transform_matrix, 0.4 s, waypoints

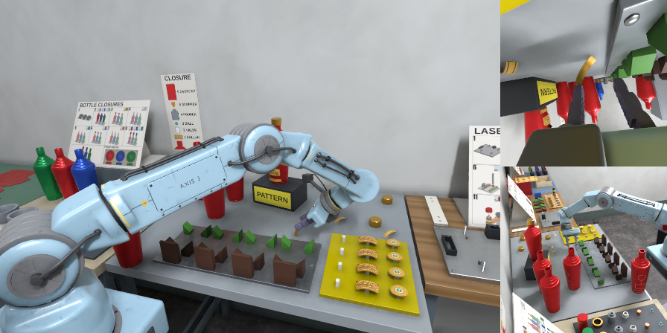R 578 -318 47, 8 76 -65, -99 12 1, 40. Base. Camera -195 -453 500, 88 33 -34, 32 -94 -8
matrix: -0.084 -0.993 0.085 0.578 -0.640 0.119 0.759 -0.318 -0.764 0.010 -0.645 0.047; gripper: 0.040
base: 0.000 0.000 0.000

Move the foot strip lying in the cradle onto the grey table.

matrix: -0.155 -0.959 0.236 0.615 -0.517 0.283 0.808 -0.311 -0.842 0.003 -0.539 0.019
